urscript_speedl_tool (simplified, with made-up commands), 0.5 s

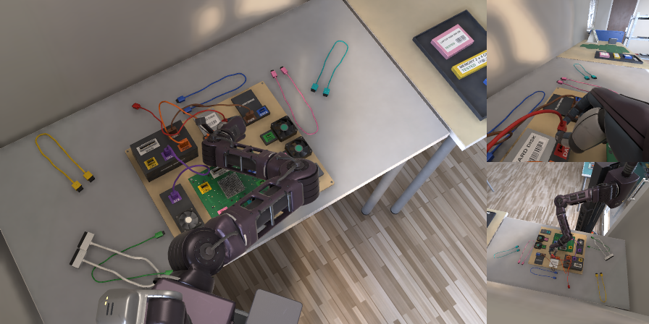R 1 1500 774, -30 79 53, 86 -1 50, 5, tips 13 27 104, 13 51 105, 5 38 53, -9 36 47, -19 35 43. Base. Camera 1583, 3 92 40, 100 -3 0

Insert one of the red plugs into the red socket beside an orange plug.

speedl(in_tool([-0.015, -0.001, 0.020, 0.00, 0.00, 0.00]), a=5)
rq_move(255)
set_thumb([0.000, -0.005, 0.002])
set_index([-0.001, 0.005, 0.003])
set_middle([0.000, 0.000, -0.002])
set_ring([0.000, 0.000, 0.000])
set_little([0.000, 0.000, 0.000])
set_base([0.000, 0.000, 0.000])
